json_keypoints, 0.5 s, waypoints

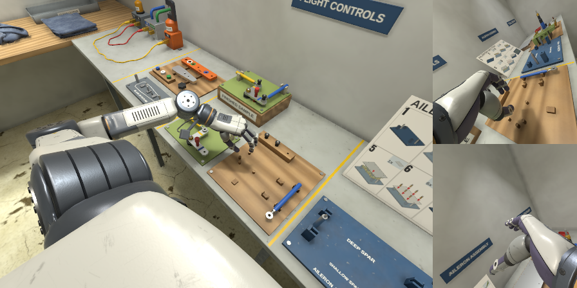R 478 -427 529, 94 20 -26, 29 -89 36, 96, tips 15 -12 123, 21 106 124, 4 106 125, -13 107 122, -28 104 102. L 432 308 101, 26 -40 -88, -51 72 -47, 34, tips 15 -22 124, 24 -71 125, 6 -71 125, -10 -40 66, -21 -39 59. Base. Head 49 50. Camera 100 58 606, 42 49 -77, 76 -65 0
{"right": {"points": [364.6, -451.0, 560.6, 461.1, -375.2, 508.6, 494.6, -478.3, 549.8], "thumb": [14.9, -12.0, 123.1], "index": [21.1, 105.6, 124.2], "middle": [3.9, 106.3, 125.3], "ring": [-12.6, 106.7, 121.6], "little": [-28.1, 104.4, 102.2]}, "left": {"points": [400.7, 356.0, 207.0, 418.0, 327.9, 88.4, 445.7, 288.8, 114.3], "thumb": [15.3, -21.9, 124.3], "index": [24.0, -71.2, 125.0], "middle": [5.8, -71.5, 124.9], "ring": [-10.0, -40.1, 65.8], "little": [-21.4, -38.6, 59.4]}, "base": [0.0, 0.0, 0.000], "head": [0.857, 0.874]}

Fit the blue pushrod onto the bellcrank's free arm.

{"right": {"points": [364.8, -451.2, 560.6, 461.2, -375.3, 508.6, 494.8, -478.4, 549.8]}, "left": {"points": [434.1, 192.3, 171.0, 434.1, 156.1, 53.3, 434.7, 108.5, 80.8], "thumb": [15.4, -22.0, 124.3], "index": [24.1, -71.7, 125.1], "middle": [5.8, -71.6, 125.0], "ring": [-10.1, -40.3, 65.4], "little": [-20.6, -38.8, 59.0]}, "head": [0.856, 0.874]}
